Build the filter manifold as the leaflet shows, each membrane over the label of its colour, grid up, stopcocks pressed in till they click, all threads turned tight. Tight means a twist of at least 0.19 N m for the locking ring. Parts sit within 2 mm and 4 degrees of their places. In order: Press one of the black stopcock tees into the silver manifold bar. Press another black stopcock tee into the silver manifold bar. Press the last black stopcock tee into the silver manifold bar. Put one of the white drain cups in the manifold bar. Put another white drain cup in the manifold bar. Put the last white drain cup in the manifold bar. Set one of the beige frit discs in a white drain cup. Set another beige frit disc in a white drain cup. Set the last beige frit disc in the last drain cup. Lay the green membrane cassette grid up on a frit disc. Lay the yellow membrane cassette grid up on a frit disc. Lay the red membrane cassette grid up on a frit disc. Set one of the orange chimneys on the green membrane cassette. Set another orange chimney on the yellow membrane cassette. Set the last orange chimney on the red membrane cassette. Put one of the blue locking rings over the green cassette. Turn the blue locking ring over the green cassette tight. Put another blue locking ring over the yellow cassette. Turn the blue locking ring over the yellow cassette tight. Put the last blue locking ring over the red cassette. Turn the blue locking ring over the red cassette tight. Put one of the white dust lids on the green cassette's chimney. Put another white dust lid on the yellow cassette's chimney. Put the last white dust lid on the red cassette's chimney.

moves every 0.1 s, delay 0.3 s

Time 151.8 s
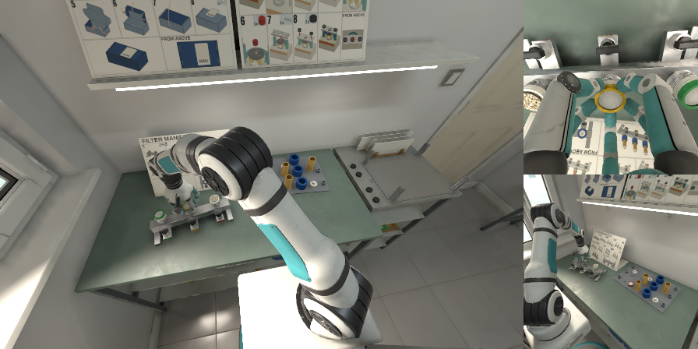C548 R426673361500600500420500560037t500473646i525492647m515521647r484522647l474491646e496556309

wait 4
Ri494501498l507502498
hold
hold
Rt500502499i497501499m498497499r502497499l504501499
Rt500501500i500501500m500500501r501500500l500500499
Rt500499500i501500500m500501500r500501500
Rm500501500r499501500l499500500
Rt500499500i501499500m501501499
Rt500499500i501499500r499501500l499500500
Rt500495500i505498500m503504500r497504500l496498500
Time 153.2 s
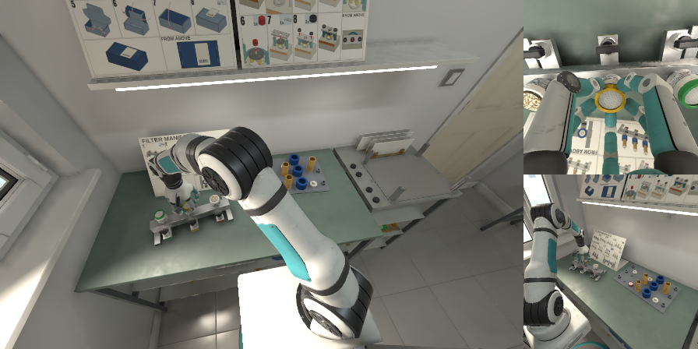C548 R426672361500600500420500560040t500472647i526492647m516523648r483523647l473491646e496556309

Rt500495500i506498500m504505500l495498500
Rl496499500
hold
hold
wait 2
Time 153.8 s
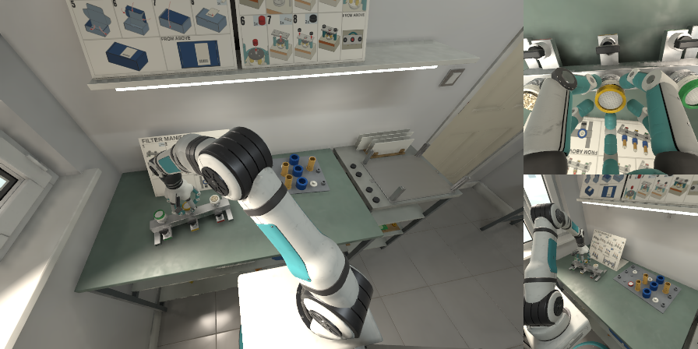C548 R426673361500600500420500560050t500467647i532489647m519527647r480527647l468489647e496556310

hold
R501494499t500498500i501500500m501501500r499502500l499499500
R501485499
R504479500
R508477501l499500500
R516483506
R527492511500499500500
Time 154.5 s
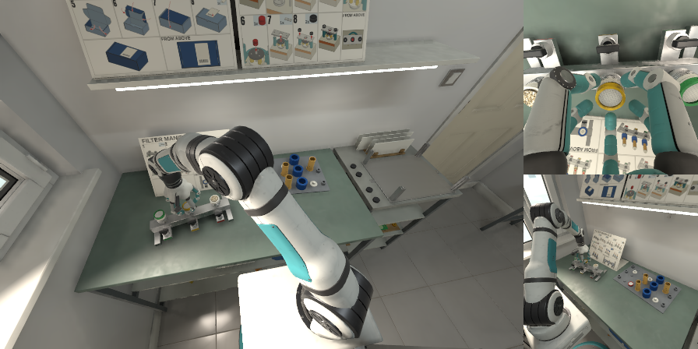C548 R426670361500600500420500560054t500465647i533489647m521529647r480528647l467489647e497555309

R538500516500498500500
R546503519500498500500
R550504521500498500500
R551505521500498500500
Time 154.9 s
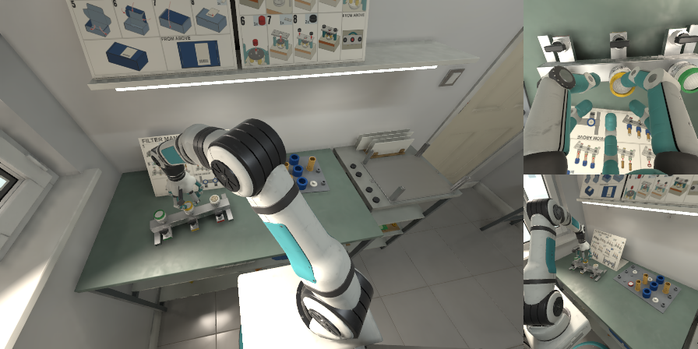C548 R433663364500600500419500559055t500464647i533489647m521529647r479529647l466489647e502550308

R551505521500498500500
R551505521501498499500
R551506521501498499500
R550507521500498500500
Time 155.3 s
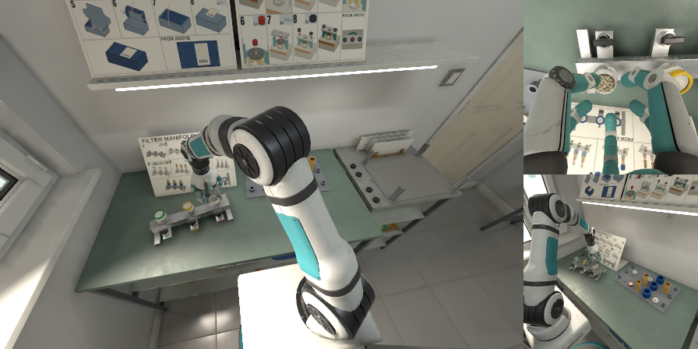C548 R455666374499600500417500556055t500464647i533489647m521529647r479529647l466489647e513546311

R550507522500498500500
R550508521501498499500
R551508521501498499500
R551507521500498500500
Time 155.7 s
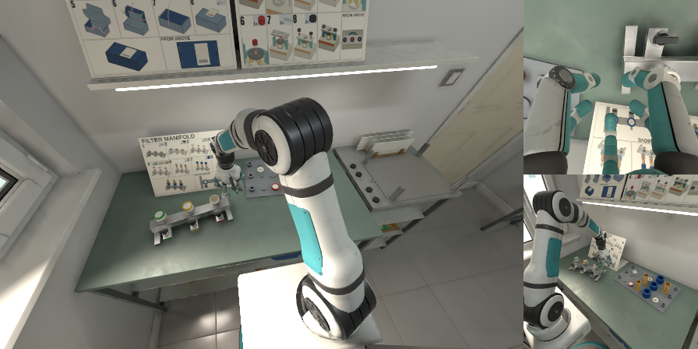C548 R474669383499600500416500554055t500464647i533489647m521529647r479529647l466489647e519545314

R550507521500498500500
R550508521500498499500
R548508520500498499500
R545506519
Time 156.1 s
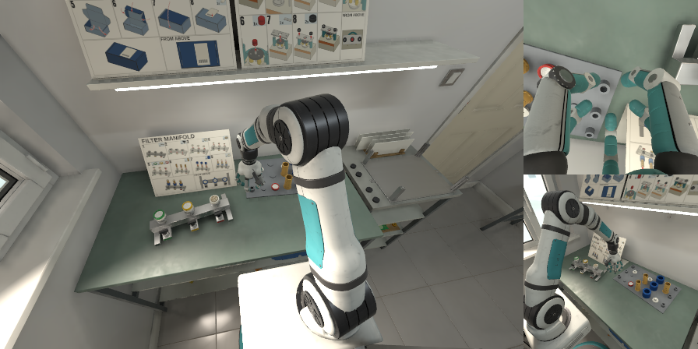C548 R498673394499600500414499551055t500464647i533489647m521529647r479529647l466489647e529546321

R538505516501499500500
R528504511
R517502506
R507500502500499499500
